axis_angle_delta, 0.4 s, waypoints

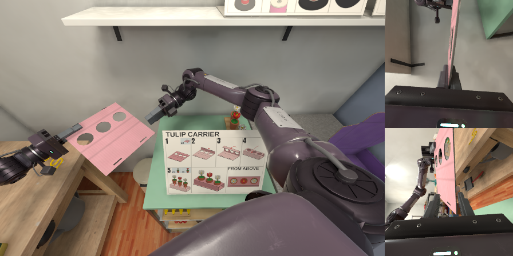R 587 -117 1121, -11 96 -27, 37 -22 -90, 38. L 664 135 1139, 41 -91 -1, 21 10 -97, 2. Base. Head -32 47. Camera 125 -42 1544, 57 -35 -74, -52 -85 0

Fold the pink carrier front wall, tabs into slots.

right position: -1.6 0.0 -2.7; rotation: 0.81 0.47 0.34 19.3
left position: 0.0 0.1 0.0; gripper: 0.0
base: 0.0 0.0 0.0
